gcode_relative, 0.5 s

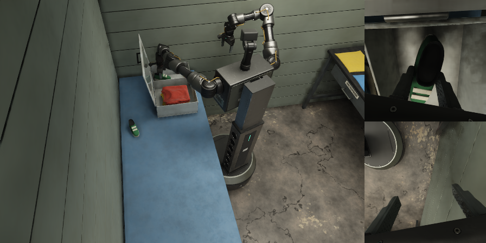R 499 -186 321, 0 0 -100, 99 10 0, 91. L 675 342 96, 0 0 -100, 82 -57 0, 37. Base. Camera -974 1008 1772, 53 -28 -80, -47 -89 0

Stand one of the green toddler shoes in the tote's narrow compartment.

T2 G91 G1 X-0.2 Y0.5 Z-27.0 A0.0 B0.0 C0.0 S31.4
